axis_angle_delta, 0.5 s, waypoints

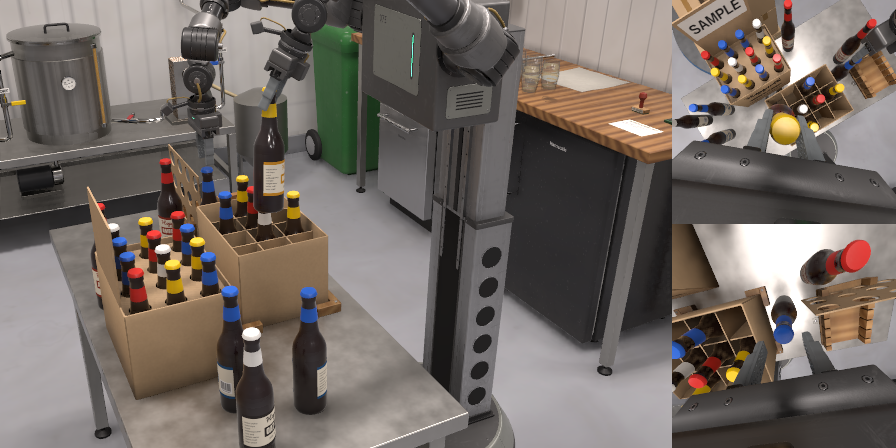R 524 -268 299, 0 0 -100, 4 -100 0, 50. L 463 45 521, 40 -18 -90, -64 -76 -14, 31. Base. Camera 980 1502 988, -38 -81 -44, -91 42 0

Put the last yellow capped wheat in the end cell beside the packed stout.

right position: -0.1 0.1 0.0
left position: -2.6 -1.8 -8.9; rotation: 0.40 -0.35 -0.85 2.6; gripper: 0.1
